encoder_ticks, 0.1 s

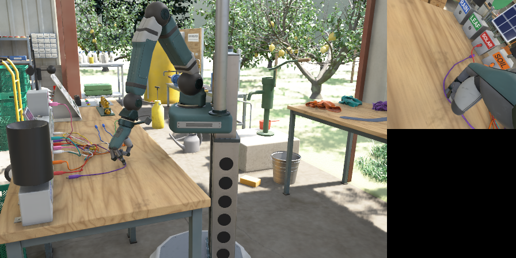R joints -46 27 137 -8 0, 319 288 14, -15 -16 -97, 68 70 -22, 0, tips 21 44 80, 17 48 125, 6 44 75. Torso joints 657. Base. Camera 65 1558 482, -1 -97 -25, -100 1 1
1527,2361,3604,1954,2043,0,21,44,80,17,48,125,6,44,75,657,0,0,2048

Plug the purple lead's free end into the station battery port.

1495,2364,3595,1959,2046,0,21,44,81,17,48,125,6,43,75,657,0,0,2048
